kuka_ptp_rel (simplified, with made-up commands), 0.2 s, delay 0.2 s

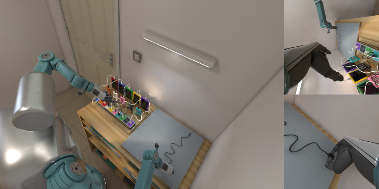R joints 38 51 -44 99 18 -89 106, 515 -411 848, 17 6 -98, 37 -93 1, 4, tips 18 33 107, 18 59 109, 6 45 63. L joints 110 60 -100 140 45 -43 -4, 458 120 1103, 79 2 -62, -2 100 0, 61, tips 15 3 125, 15 -102 125, 6 -44 74. Torso joints 319. Base. Camera 131 -503 1843, 50 50 -71, 77 -63 9

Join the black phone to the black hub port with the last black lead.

R: PTP_REL {A1 -0.03, A2 2.47, A3 -0.37, A4 3.41, A5 1.69, A6 1.58, A7 0.20}
R: GRIP(0.0)
L: PTP_REL {A1 -1.58, A2 -0.40, A3 0.25, A4 0.55, A5 -3.20, A6 -0.12, A7 1.39}
L: GRIP(51.3)
L: SET_thumb({thumb_x -0.1, thumb_y -3.3, thumb_z -1.3})
